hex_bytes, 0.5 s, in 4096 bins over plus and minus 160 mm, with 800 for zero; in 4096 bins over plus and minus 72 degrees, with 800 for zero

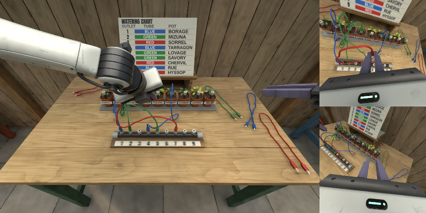R 380 290 363, -45 56 70, 84 0 54, 24. L -32 332 375, 19 79 58, 92 -34 17, 12. Base. Head 0 45. Camera 576, 0 71 70, 100 0 0

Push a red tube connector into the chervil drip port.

800800800800800800CF1BFC967B5371886ABF6FFF800800800800800
